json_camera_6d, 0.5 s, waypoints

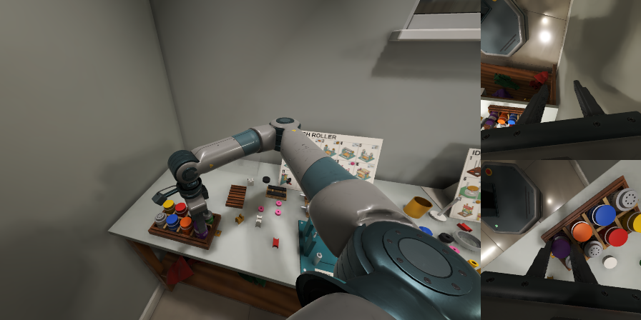R -145 226 570, 0 81 59, -51 -51 69, 40. L -553 285 186, -3 63 78, -99 6 -9, 58. Base. Head -36 36. Camera 611, 0 -81 -59
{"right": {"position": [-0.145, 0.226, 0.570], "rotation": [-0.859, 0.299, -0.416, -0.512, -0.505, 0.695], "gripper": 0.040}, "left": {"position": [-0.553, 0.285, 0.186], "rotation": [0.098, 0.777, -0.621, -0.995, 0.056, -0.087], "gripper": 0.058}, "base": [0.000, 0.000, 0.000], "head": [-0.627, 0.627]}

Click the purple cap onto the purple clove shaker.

{"right": {"position": [-0.146, 0.244, 0.582], "rotation": [-0.858, 0.300, -0.417, -0.514, -0.506, 0.693], "gripper": 0.030}, "left": {"position": [-0.553, 0.285, 0.186], "rotation": [0.088, 0.780, -0.619, -0.996, 0.053, -0.075], "gripper": 0.058}, "base": [0.000, 0.000, 0.000], "head": [-0.624, 0.627]}
